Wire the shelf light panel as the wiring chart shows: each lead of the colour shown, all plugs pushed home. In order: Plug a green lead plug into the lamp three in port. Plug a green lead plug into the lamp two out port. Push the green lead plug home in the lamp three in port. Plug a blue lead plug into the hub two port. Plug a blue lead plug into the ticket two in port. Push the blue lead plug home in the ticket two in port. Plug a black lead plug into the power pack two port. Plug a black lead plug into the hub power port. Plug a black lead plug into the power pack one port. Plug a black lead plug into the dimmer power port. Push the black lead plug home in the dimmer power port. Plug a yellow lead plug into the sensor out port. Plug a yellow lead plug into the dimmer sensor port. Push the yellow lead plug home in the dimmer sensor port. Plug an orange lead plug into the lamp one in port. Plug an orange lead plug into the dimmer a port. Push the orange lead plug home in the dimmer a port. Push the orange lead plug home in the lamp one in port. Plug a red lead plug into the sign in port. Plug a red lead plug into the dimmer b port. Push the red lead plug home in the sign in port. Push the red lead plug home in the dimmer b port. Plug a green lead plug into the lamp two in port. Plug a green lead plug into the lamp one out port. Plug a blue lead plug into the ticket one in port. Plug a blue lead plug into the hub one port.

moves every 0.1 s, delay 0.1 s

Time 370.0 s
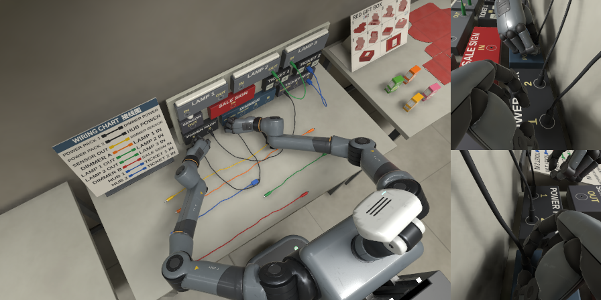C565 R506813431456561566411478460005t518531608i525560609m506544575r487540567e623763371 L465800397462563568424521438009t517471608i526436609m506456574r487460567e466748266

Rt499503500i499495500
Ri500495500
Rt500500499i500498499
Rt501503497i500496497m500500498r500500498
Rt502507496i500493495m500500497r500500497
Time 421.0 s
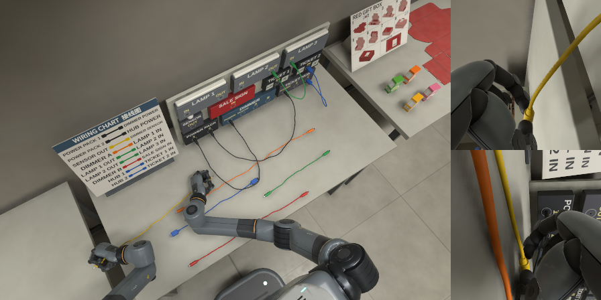C565 R482821366558561554448478582004t517532607i525560609m506544575r487540567e552778299 L380806276441561447577523440001t516468608i524447610m506455563r486457556e414721221

Rt500502500i499495500
Rt500503501i499495500
Lt503493498
Rt501500499i500499499
Rt501502498i500497498m500500498r500500498
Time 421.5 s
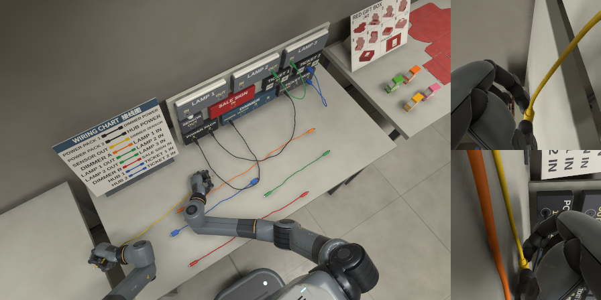C565 R481821366558561554448477582000t517534608i525557610m506544575r487540567e552778299 L380806276441561447577523440001t517468608i524447610m506455563r486457556e414721221

Rt501505497i499495496m500500497r500500497
hold
Rt501505498i500494497m500500497r500500497
Rm500500497r500500497
Rm500500497
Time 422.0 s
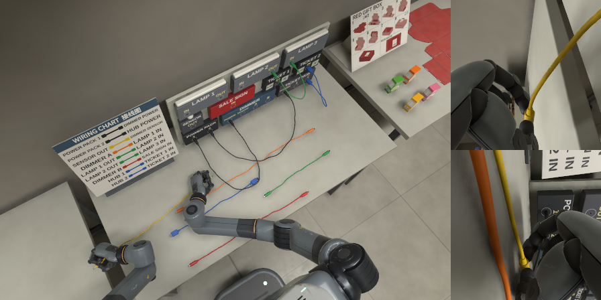C565 R482821366558561554448477582000t517534607i525557608m506544571r487540563e552778299 L380806276441561447577523440001t517469608i524447609m506455563r486457556e415721221

Rm500500497r500500497
R500500500t501507498i499493497m500500497 L500499500500501500500
R499492497499497500500t502511495i499489494m500500497r500501497 L501492502500505500500
R499481494500493500500t503514493i499486492m500500497 L503483504500510500500
R500472493500490500500t502511495i499489494r500501498 L509476508500514500500
R503468493500488500500t502507497i499493496m500501498r500501498 L515474512500516500500
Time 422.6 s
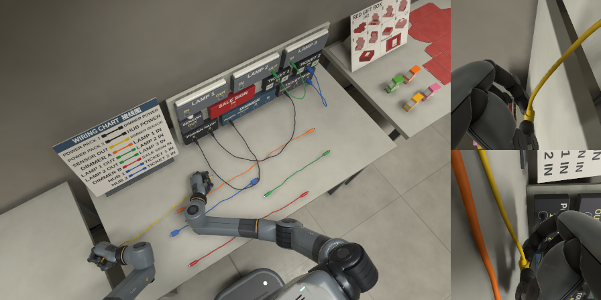C565 R481817365556561556444478580000t516534607i525556609m506544566r487541558e555779300 L380803277437561452572523434001t518469608i524447609m506455563r486457556e414718218

R506468496500487500500i499492496e528504511 L521475517500517500500e501482488
R508472498500487500500t503509496i500491495r500501499e529502512 L525476520499518500500t502492497
R509474499500487500500t503511495i499490494 L528478523499519500500
R512474500500487500500t503512494i499488493 L530480524500519499500t502491496i499509493m500500501
R514475501500487500500t503514493i499487491 L532481524500518499500
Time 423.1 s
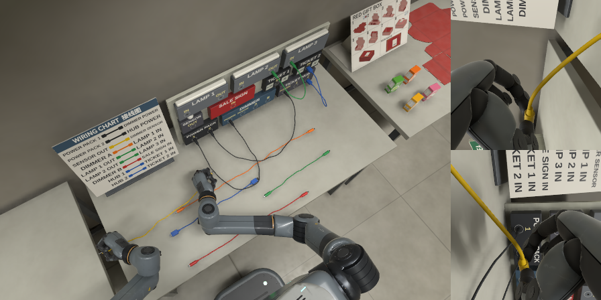C565 R483801363540562568426478564000t516534607i525556609m506545564r486542556e571781305 L392789288424561475546522414001t518469608i524447609m506455563r486457556e414710211

R515477502500487500500t504515492i499486490 L533482526500518500500t501492497i499509494
R517479504500488500500 L534484527500518500500e501493505
R518479504500488500500 L536486528500518500500t502491497e501493509
R520481505500487500500t503513494i499487492 L537488528500518500500e500494509
R521482506500487500500t502509496i499491495m500500499 L537489528500519500500
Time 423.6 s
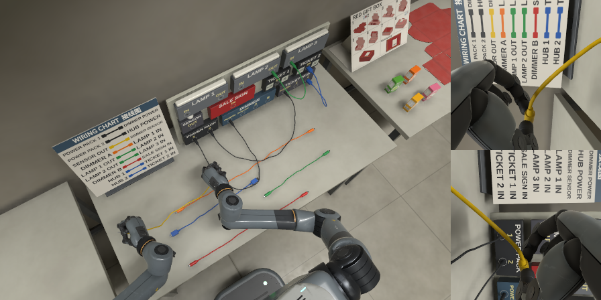C565 R491788365522562575413478543000t516534607i525556609m506545564r486543556e589779309 L410780304421561503513522403001t517469608i524447609m506455564r486457556e415706212

R523483507500487500500t503510495i499490494 L537491528500519500500
R525485508500487500500t503509496i499492495 L537493528500518499500
R528487510500487500500t503510495i499490494 L536496527500518499500t502489495i499510493e502499516
R530489512500488500500t503509496i500492495 L535500526501518500500t502490496i499509494e502499518
R528493512500489500500t502508497 L529504523501516500500t502489495i499510493
